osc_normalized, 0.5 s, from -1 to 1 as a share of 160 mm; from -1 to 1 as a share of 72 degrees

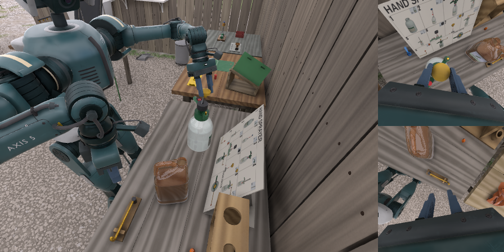R 360 -333 338, -1 0 -100, 64 -77 -1, 31. L 508 110 327, 30 -27 -91, -64 -77 1, 40. Base. Camera 594 -553 746, -16 72 -68, 97 25 3

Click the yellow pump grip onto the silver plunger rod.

[0.000, 0.000, 0.000, 0.000, 0.000, 0.000, 0.44, 0.095, -0.080, 0.032, 0.001, 0.001, 0.007, 0.98, 0.000, 0.000, 0.000]
